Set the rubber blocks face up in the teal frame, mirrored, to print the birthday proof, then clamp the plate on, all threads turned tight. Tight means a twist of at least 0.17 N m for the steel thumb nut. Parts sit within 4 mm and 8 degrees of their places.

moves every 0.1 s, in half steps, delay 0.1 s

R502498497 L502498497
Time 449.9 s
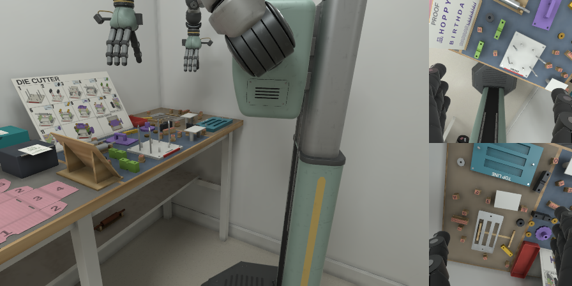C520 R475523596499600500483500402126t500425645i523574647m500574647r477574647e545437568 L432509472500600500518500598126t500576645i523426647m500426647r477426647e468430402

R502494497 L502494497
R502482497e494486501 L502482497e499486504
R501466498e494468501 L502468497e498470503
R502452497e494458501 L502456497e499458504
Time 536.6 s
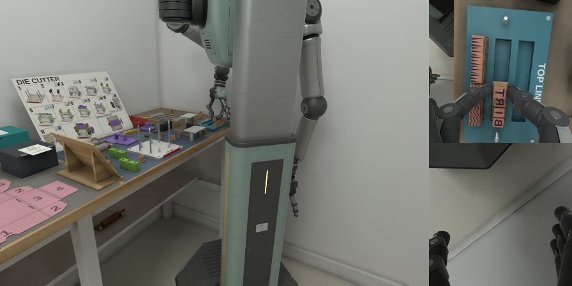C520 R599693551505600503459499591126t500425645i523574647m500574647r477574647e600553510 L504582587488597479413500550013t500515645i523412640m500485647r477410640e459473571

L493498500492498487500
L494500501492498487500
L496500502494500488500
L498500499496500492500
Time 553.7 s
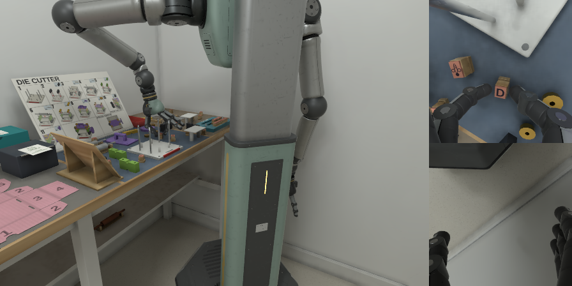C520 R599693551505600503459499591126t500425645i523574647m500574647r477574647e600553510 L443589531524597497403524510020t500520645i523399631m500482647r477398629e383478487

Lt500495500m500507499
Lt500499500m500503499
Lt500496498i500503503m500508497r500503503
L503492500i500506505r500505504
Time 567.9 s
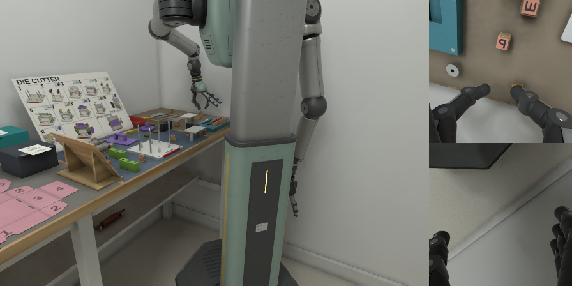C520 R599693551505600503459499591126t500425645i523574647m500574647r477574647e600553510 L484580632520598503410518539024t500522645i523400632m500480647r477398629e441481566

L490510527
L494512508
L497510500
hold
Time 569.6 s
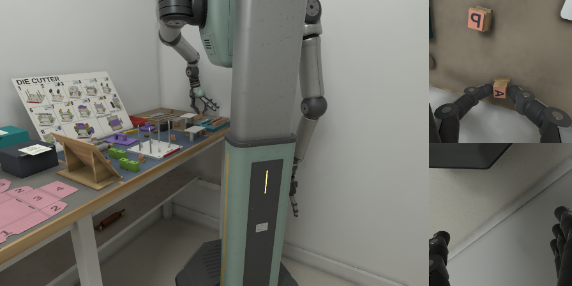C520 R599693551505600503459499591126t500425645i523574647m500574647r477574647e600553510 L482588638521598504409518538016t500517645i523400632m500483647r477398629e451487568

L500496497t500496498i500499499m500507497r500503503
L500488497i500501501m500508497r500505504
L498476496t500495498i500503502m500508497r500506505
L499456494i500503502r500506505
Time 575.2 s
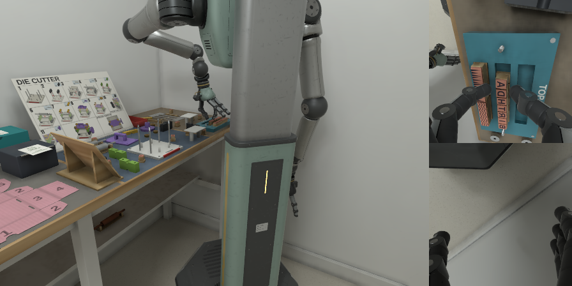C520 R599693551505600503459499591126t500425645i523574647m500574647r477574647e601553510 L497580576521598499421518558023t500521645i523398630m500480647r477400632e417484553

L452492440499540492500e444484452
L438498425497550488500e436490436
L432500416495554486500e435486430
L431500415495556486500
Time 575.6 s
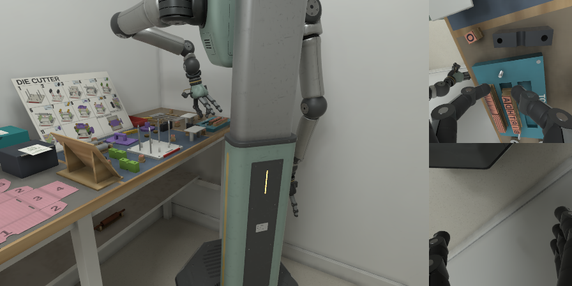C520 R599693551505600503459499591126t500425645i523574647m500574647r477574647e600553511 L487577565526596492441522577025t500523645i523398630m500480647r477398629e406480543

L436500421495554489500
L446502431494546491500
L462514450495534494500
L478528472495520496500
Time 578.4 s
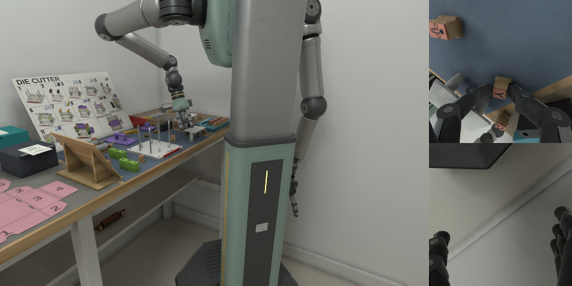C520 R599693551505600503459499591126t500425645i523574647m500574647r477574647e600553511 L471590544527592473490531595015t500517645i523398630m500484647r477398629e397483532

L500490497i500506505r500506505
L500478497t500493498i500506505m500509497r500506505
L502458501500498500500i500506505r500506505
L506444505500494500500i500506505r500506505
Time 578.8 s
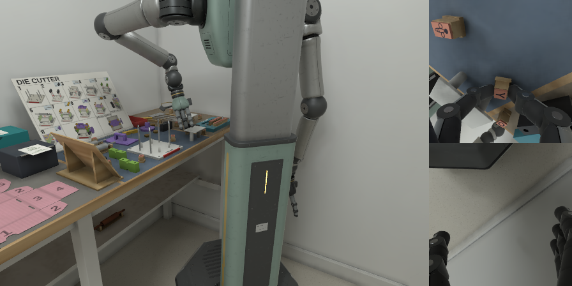C520 R599693551505600503459499591126t500425645i523574647m500574647r477574647e600553511 L470588544527592473490531595013t500517645i523403633m500486646r477403633e397482531

L515452516500484500500i500505504r500507505
L529468531500468500500
L547486551500448500500i500499499r500502501
L559496568500434500500r500502501
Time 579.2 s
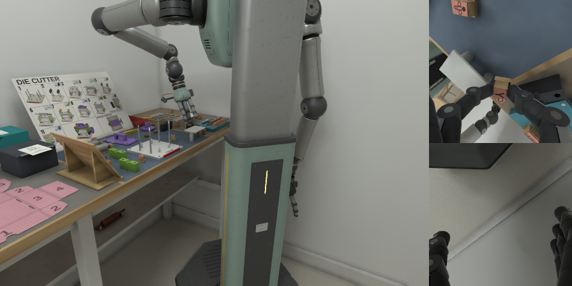C520 R599693551505600503459499591126t500425645i523574647m500574647r477574647e600553511 L474578548531592477477531592013t500516646i523408638m500486647r477410639e396478530

L566500573500426500500
L566498573500426500500r500503502e523520529
L557500564501434498500
L548504553501446498500
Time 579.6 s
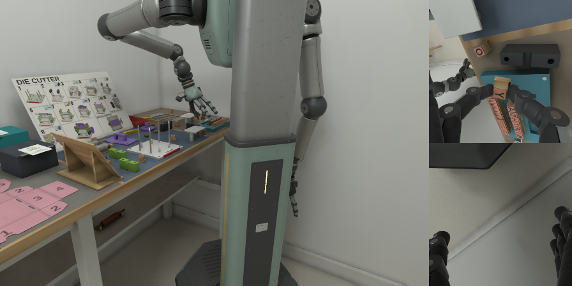C520 R599693551505600503459499591126t500425645i523574647m500574647r477574647e600553511 L488578564538592494434531569013t500516646i523409639m500486647r477412640e400483535

L530514530500466500500
L515524513502482501500
L506524502
L501514498
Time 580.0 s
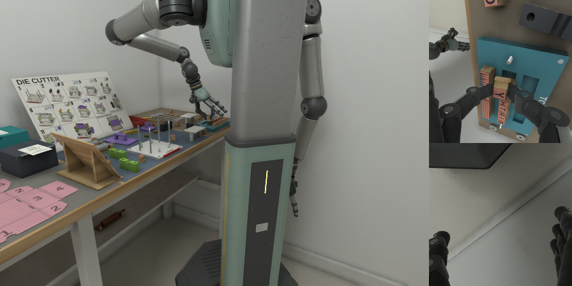C520 R599693551505600503459499591126t500425645i523574647m500574647r477574647e600553510 L495581572538592505418531547013t500516646i523409639m500486647r477413641e404488539

L498506499
hold
hold
hold
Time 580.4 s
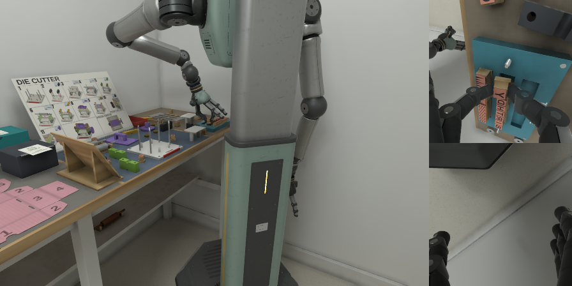C520 R599693551505600503459499591126t500425645i523574647m500574647r477574647e600553510 L495583572538592506417531547013t500516646i523409639m500486647r477413641e405490539

L501502498507504508500
L502504501512506514500
L503506500509504511500
L503506500
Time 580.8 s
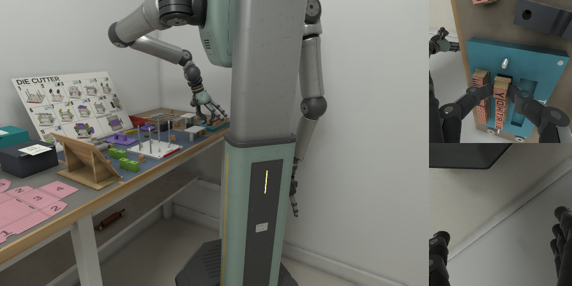C520 R599693551505600503459499591126t500425645i523574647m500574647r477574647e600553510 L495584572533594509417524550013t500516646i523409639m500486647r477413641e406489541

L501506498
L498506499
L500506497
L500504497
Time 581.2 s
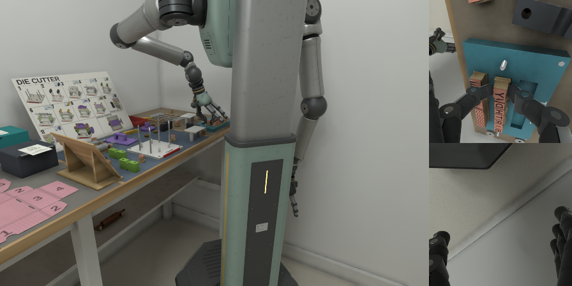C520 R599693551505600503459499591126t500425645i523574647m500574647r477574647e600553510 L495586573531594510417522551013t500516646i523409639m500486647r477413641e407490542

hold
L500500497
hold
L501500498
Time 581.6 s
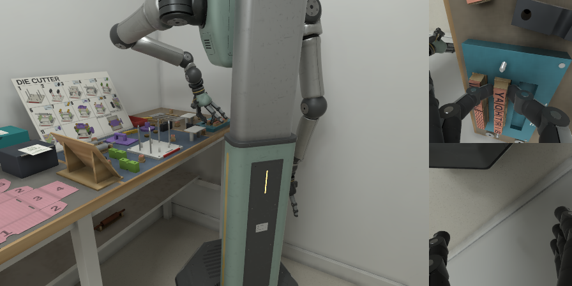C520 R599693551505600503459499591126t500425645i523574647m500574647r477574647e600553510 L495586573531594511417522551013t500516646i523409639m500486647r477413641e407491542

hold
hold
Lt500497499i500498499m500504499
L498500499t500500499i500499500m500501500
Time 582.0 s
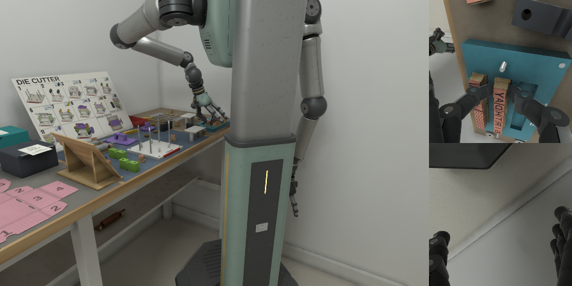C520 R599693551505600503459499591126t500425645i523574647m500574647r477574647e600553511 L495586573531594511417522551013t500516646i523409639m500486647r477413641e407491542

Lt500501500m500499500
hold
Lt500502500m500499499
hold
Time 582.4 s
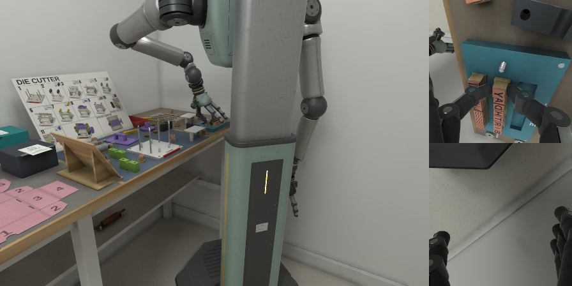C520 R599693551505600503459499591126t500425645i523574647m500574647r477574647e600553511 L495586573531594510417522551015t500517645i523410639m500483647r477413641e407491542

Lt500506500m500497499
Lm500497500
Lt500507501
Lm500499500
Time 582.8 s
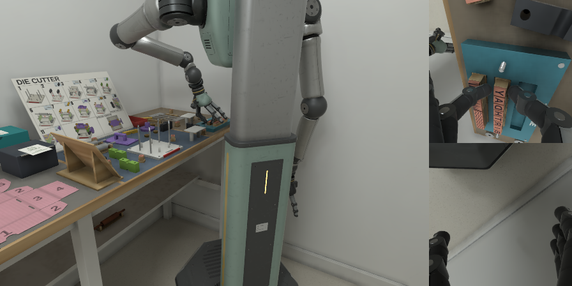C520 R599693551505600503459499591126t500425645i523574647m500574647r477574647e600553511 L495586573531594510417522551020t500519645i523410639m500481647r477413641e407491542

L498494499t500505501
L498484499t500505501
L500466500t500504500i500494495m500498500r500492495
L497444500t500501500i500494496r500488492
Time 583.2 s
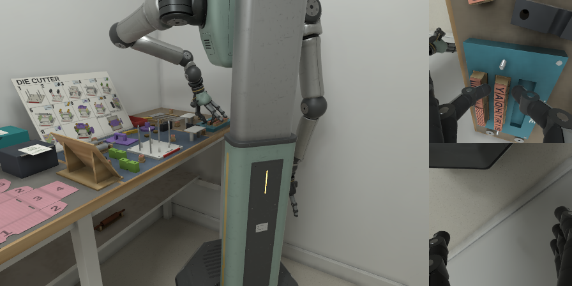C520 R599693551505600503459499591126t500425645i523574647m500574647r477574647e600553511 L495585573531594510417522551025t500523645i523410639m500481647r477413641e407490542

L482444501497500500500t500499499i500490492r500489492e485456497
L456462505492500501500i500491492
L429482510486500502500t500498500i500492493r500496496
L406494513482498504500
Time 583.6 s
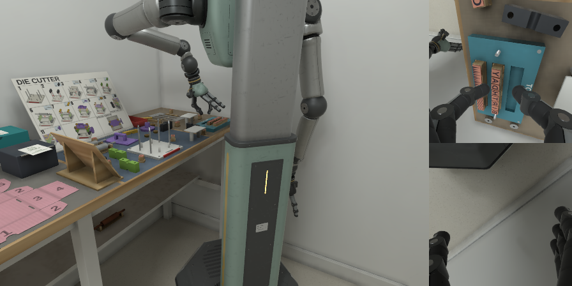C520 R599693551505600503459499591126t500425645i523574647m500574647r477574647e600553511 L488574574531595507417523550027t500524645i523402633m500479647r477403634e403482540

L394498517479498505500t500499500r500493494
L388500518478500504500
L399504513480500503500
L417510512483500503500r500498498e498484499
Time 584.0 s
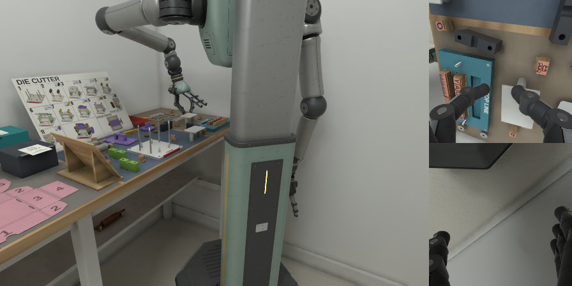C520 R599693551505600503459499591126t500425645i523574647m500574647r477574647e600553511 L465574578529596492416529546026t500523645i523398629m500479647r477399630e398477534

L442526508489500502500
L472542504
L491544499499500502500
L498530499
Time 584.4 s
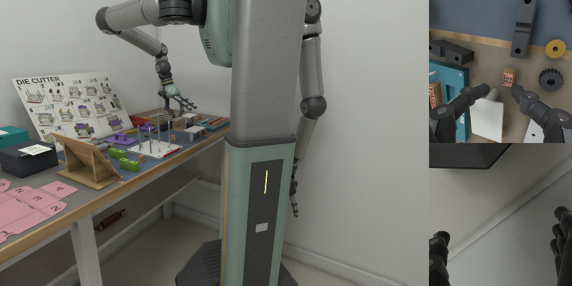C520 R599693551505600503459499591126t500425645i523574647m500574647r477574647e600553511 L454581579528595486416531544026t500523645i523398629m500479647r477398630e398477534

L501514498
hold
L501500498
hold
hold
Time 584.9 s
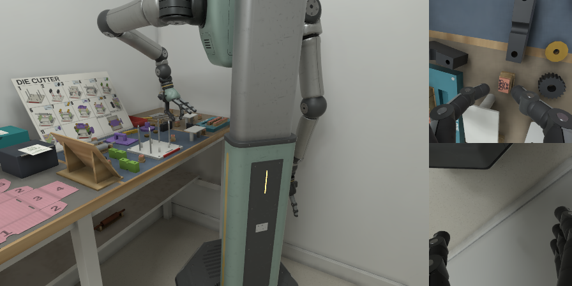C520 R599693551505600503459499591126t500425645i523574647m500574647r477574647e600553511 L454584579528595486415531544026t500523645i523398629m500479647r477398630e399480535

L503506500
L504512498
L502516497
L501516498
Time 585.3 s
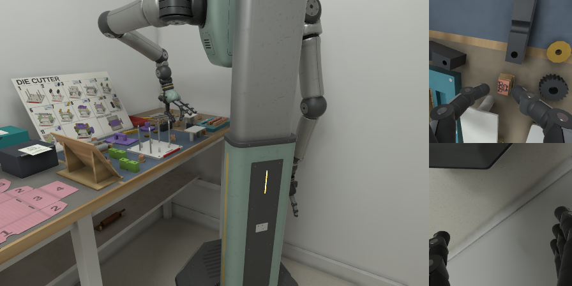C520 R599693551505600503459499591126t500425645i523574647m500574647r477574647e600553511 L455586579528595486415531544026t500523645i523398629m500479647r477398630e399481535

L501516498
L501512498t500498500m500502500
L501506498t500495500m500505500
L501502498
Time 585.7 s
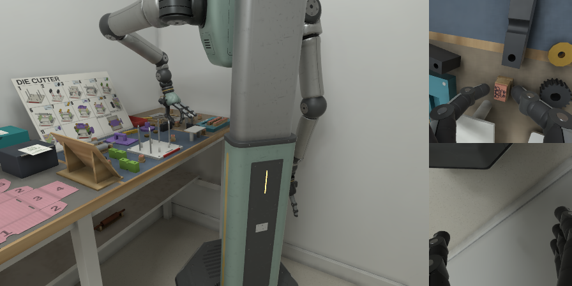C520 R599693551505600503459499591126t500425645i523574647m500574647r477574647e600553511 L455589579527595486415531543025t500522645i523398629m500479647r477398630e400483536

Lt500495500m500505500
Lt500495500m500505500
Lt500495500m500505500
L501496498t500498499m500503499
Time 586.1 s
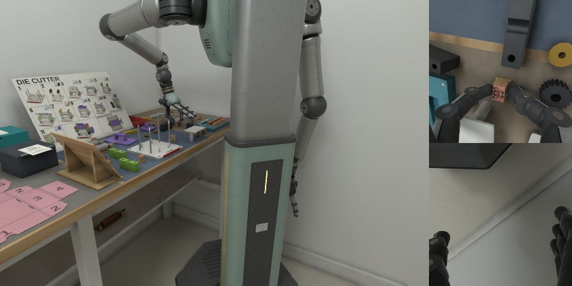C520 R599693551505600503459499591126t500425645i523574647m500574647r477574647e600553511 L455589579527595486415531544016t500517645i523398629m500484647r477398630e400483536

L501488498t500496498i500504503m500507497r500504503
L501476498i500506505r500506505
L503454500t500495498i500506505m500508497r500506505
L504436501i500506505m500507498r500506505
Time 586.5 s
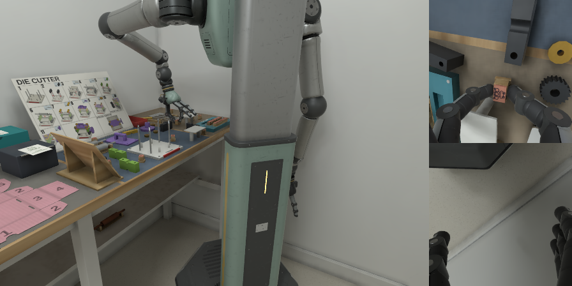C520 R599693551505600503459499591126t500425645i523574647m500574647r477574647e600553511 L455586579528595486415531544013t500517645i523402633m500485646r477402633e400482535

L520440507i500506505r500506505
L541456518i500507505r500506504
L568478529499502502500e540490554
L589492540500504500500i500502501r500501501
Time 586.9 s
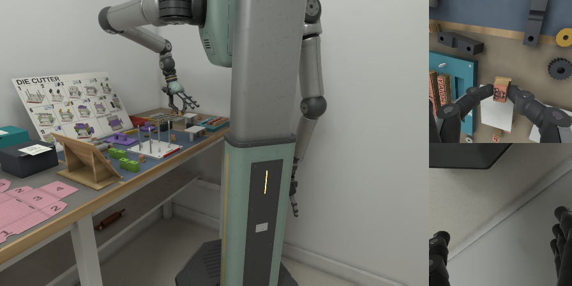C520 R599693551505600503459499591126t500425645i523574647m500574647r477574647e600553511 L461575582527595486415531544013t500517645i523409638m500486647r477409638e400477537

L601498544i500502501r500503501
L603498543500502500500
L601500541500502500500i500503502r500501500
L598500542500504500500r500502501
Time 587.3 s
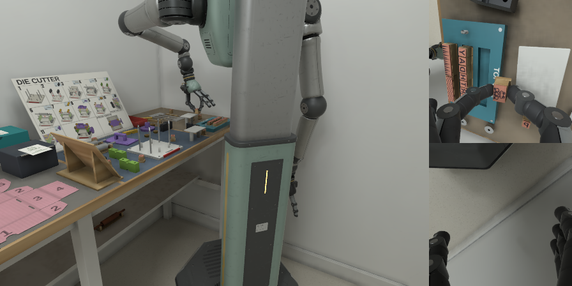C520 R599693551505600503459499591126t500425645i523574647m500574647r477574647e600553511 L483575592527595485416531545013t500517645i523411639m500486647r477412640e414478551

L587502536
L570508529e566504538
L543526516501500498500
L518538506
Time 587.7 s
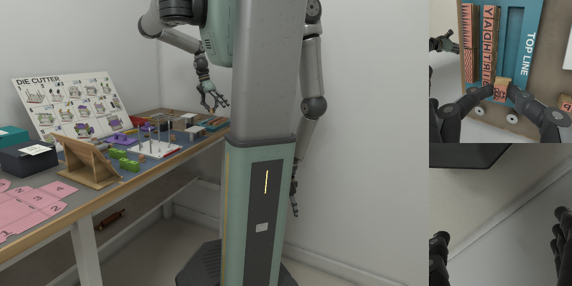C520 R599693551505600503459499591126t500425645i523574647m500574647r477574647e600553511 L500576599526595484417531547013t500517645i523413641m500486647r477413640e430480562

L503534500
L498522499
hold
L500502497
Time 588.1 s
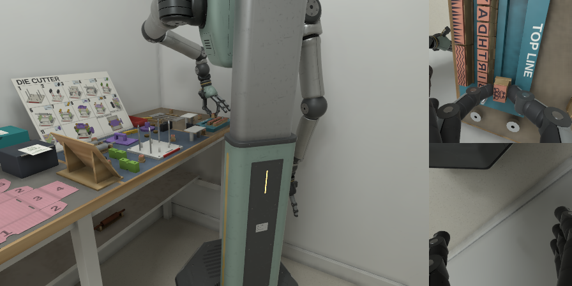C520 R599693551505600503459499591126t500425645i523574647m500574647r477574647e601553510 L501583600527595484417531547013t500517645i523413641m500486647r477413641e434484563

hold
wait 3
L498498496
hold
hold
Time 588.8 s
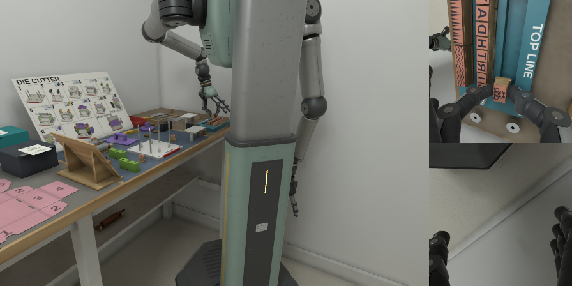C520 R599693551505600503459499591126t500425645i523574647m500574647r477574647e600553510 L501583600527595485417531547013t500517645i523413641m500486647r477413641e434484563

L500498497
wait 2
L499500502504502505500
L498502503507504510500
L499504502
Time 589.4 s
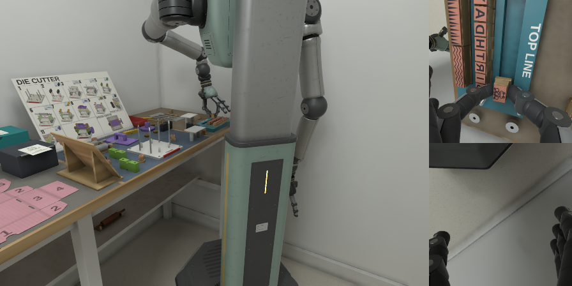C520 R599693551505600503459499591126t500425645i523574647m500574647r477574647e601553510 L501583600524596486417528548013t500517645i523413641m500486647r477413641e434484563

L500506500502500504500
L498506499502500501500
L500506497
L500504497
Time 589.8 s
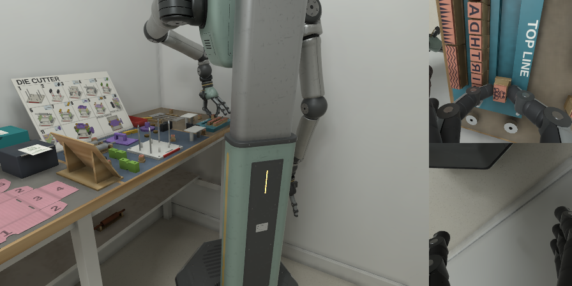C520 R599693551505600503459499591126t500425645i523574647m500574647r477574647e600553510 L501585601522597488417525549013t500517645i523413641m500486647r477413641e436484564

L501502498
L500502500
L500500500
hold
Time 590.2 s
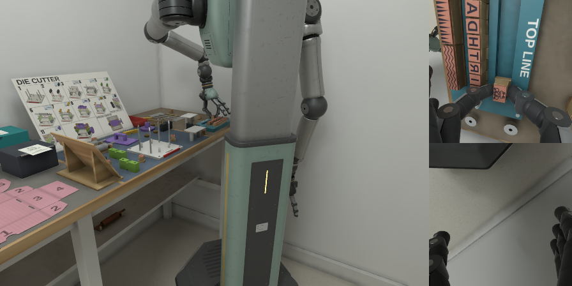C520 R599693551505600503459499591126t500425645i523574647m500574647r477574647e600553510 L501586601522597488417525549013t500517645i523413641m500486647r477413641e436485564

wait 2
Lt500497499m500503499
L498500499t500500499m500501500
Lt500501500m500499500
Lt500501500
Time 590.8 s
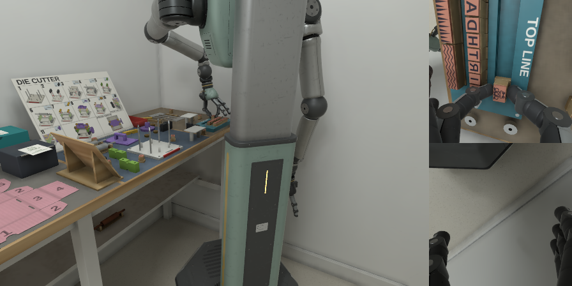C520 R599693551505600503459499591126t500425645i523574647m500574647r477574647e600553510 L501586601522597488417525549014t500517645i523413641m500485647r477413641e436485564

Lt500501500m500499500
Lt500502500m500499500
Lt500503500m500498499
Lt500503500
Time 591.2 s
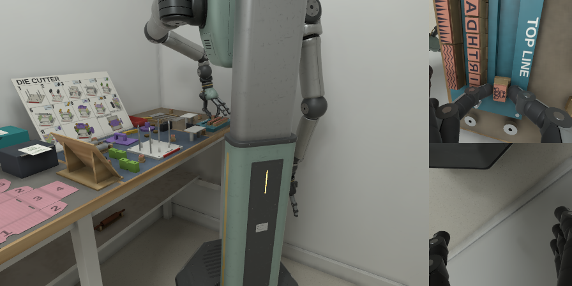C520 R599693551505600503459499591126t500425645i523574647m500574647r477574647e601553510 L501586601522597488417525549017t500518645i523413641m500483647r477413641e436485564

Lt500503501m500499500
Lt500503500
L500494497
L500486497
L498468499i500495497m500498500r500495497
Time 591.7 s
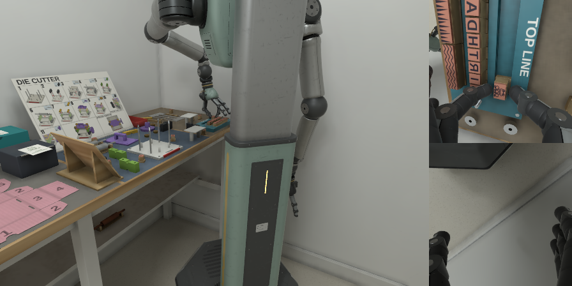C520 R599693551505600503459499591126t500425645i523574647m500574647r477574647e601553510 L501585601522597488417525549021t500521645i523413641m500482647r477413641e436484564

L498448499i500490493r500490493
L494432495i500489492r500488492
L483428490i500490492r500490493
L460436481499498502500i500493494r500493494
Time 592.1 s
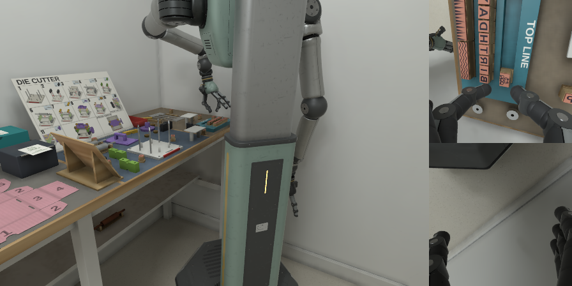C520 R599693551505600503459499591126t500425645i523574647m500574647r477574647e601553510 L500576601522597488417525549023t500522644i523406636m500481647r477406636e433479564

L427452464499494502500i500495496r500496496e432466465
L398470450499494502500r500497497e411470445
L380486440499494502500
L373496433498492503500
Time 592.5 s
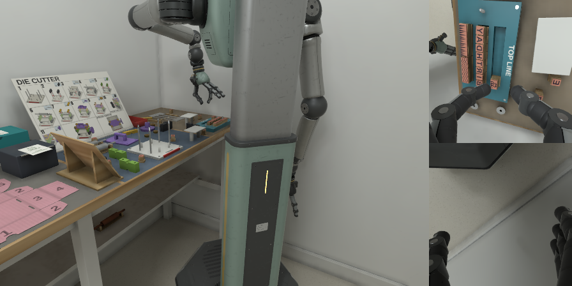C520 R599693551505600503459499591126t500425645i523574647m500574647r477574647e600553511 L486565595521597488415524547024t500522644i523398630m500480647r477399630e419471556

L377500430498492503500
L383500427498494503500
L387498425498494503500i500500499
L392498421498492503500e438490398
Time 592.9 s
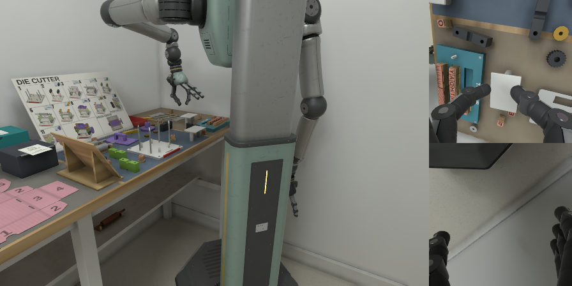C520 R599693551505600503459499591126t500425645i523574647m500574647r477574647e600553511 L459565580520597488412523542024t500522644i523398630m500480647r477398629e399470537

L401498418498492503500i500499499e448488398
L408498413498492503500e457494392
L417498407496492502500e464500390
L426498404498492503500e472496388
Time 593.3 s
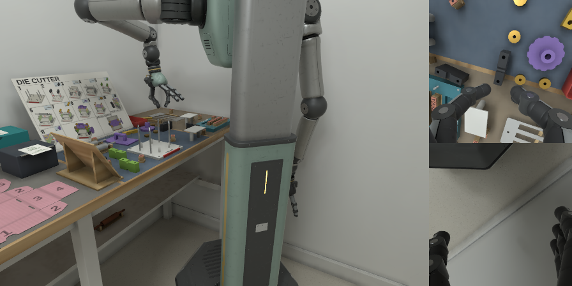C520 R599693551505600503459499591126t500425645i523574647m500574647r477574647e600553510 L437565562519597488409522536024t500522644i523397629m500480647r477398629e387469513

L434498400498492503500
L443498394498492503500
L451498390498494503500
L457498382496492505500
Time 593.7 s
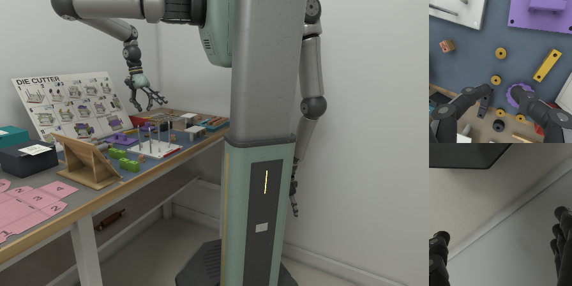C520 R599693551505600503459499591126t500425645i523574647m500574647r477574647e600553511 L422565541518598488407521530024t500522644i523397629m500480647r477398629e382469487

L467498379495492504500
L476498376496492502500
L484498372498492503500
Re502500501 L492498365498492503500e561476369
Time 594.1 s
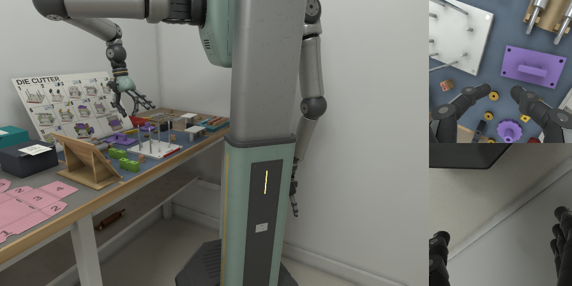C520 R599692551505600503459499591126t500425645i523574647m500574647r477574647e600553511 L414565515517598487405520524024t500522644i523397629m500480647r477398629e387471458

L497498364496492502500e566440385
L501496360496494502500e576412399
L504496359496494502500e585406411
L506502363496492502500
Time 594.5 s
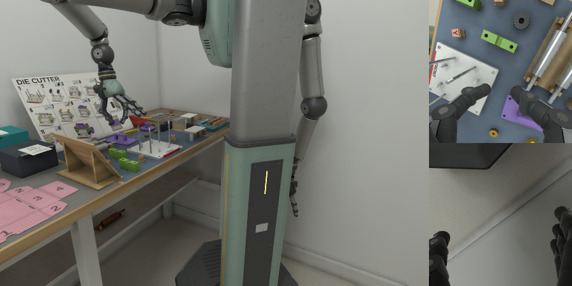C520 R599692551505600503459499591126t500425645i523574647m500574647r477574647e601553511 L412565485517598487404519518024t500522644i523397629m500480647r477398629e402460431

L509514373498492503500
L510530398499494502500
L507544436e525500479
L502552467e499522494
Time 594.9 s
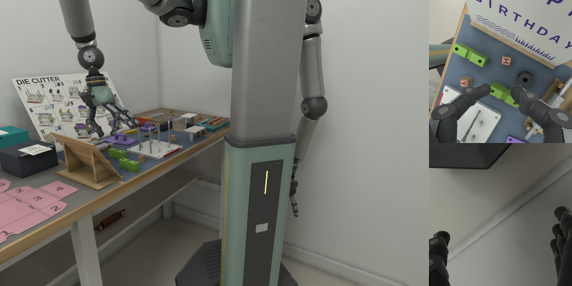C520 R599692551505600504459499591126t500425645i523574647m500574647r477574647e601553511 L413568458516598486402517513024t500522644i523397629m500480647r477398629e419448417

L501554488e484532505
L502542501
L502524501499498502500
L503510502
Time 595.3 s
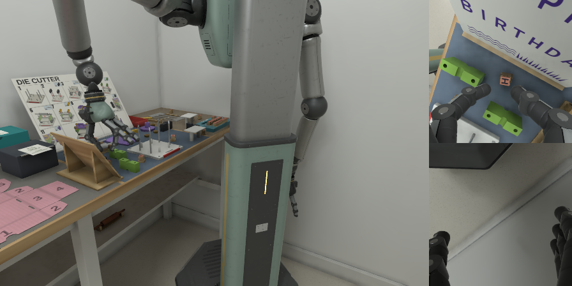C520 R599692551505600503459499591126t500425645i523574647m500574647r477574647e601553510 L413579454516598486402518513024t500522644i523397629m500480647r477398629e417453418

hold
hold
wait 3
L503498502
hold
